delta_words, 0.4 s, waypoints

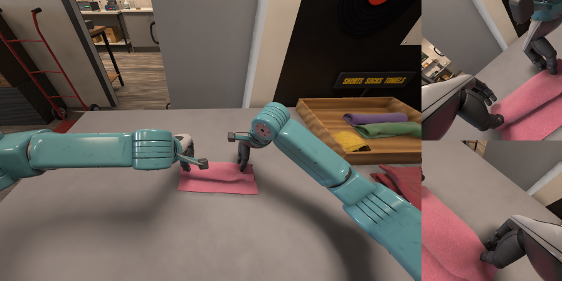R 106 444 358, -11 95 -29, 2 29 96, 5, tips 16 28 125, 21 48 125, 2 50 125. L -67 392 327, 10 99 10, -2 10 -99, 32, tips 15 -24 124, 21 -70 126, 4 -70 125. Base. Head 0 43. Camera 1285, 0 68 73, 100 0 0

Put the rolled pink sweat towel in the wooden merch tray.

R right 1 down 2 tipaway 0 close 5t503538484i497479488m504489493 L right 1 down 2 away 41 tipnear 14 open 1t500500500i500499500m500499500
